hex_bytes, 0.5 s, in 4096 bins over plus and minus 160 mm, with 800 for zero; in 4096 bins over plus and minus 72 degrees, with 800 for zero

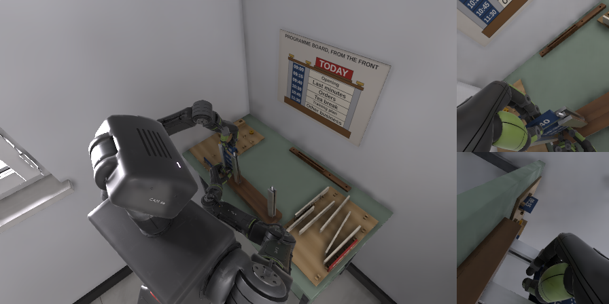R -96 851 674, 72 22 66, -67 0 74, 0, tips 14 37 125, 16 56 126, 6 44 74, -10 40 66, -22 39 60. L -84 700 676, -14 99 -8, -77 -16 -62, 2, tips 15 -38 124, 24 -55 125, 6 -55 125, -10 -42 56, -22 -42 51. Base. Camera 939, -9 73 67, 99 12 0

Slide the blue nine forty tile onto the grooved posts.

800800800800800800FE68107FE8018008008008008008008008008008008008007EF83986C92E823825FFF800800800800800800800800800800800800800800800800800800
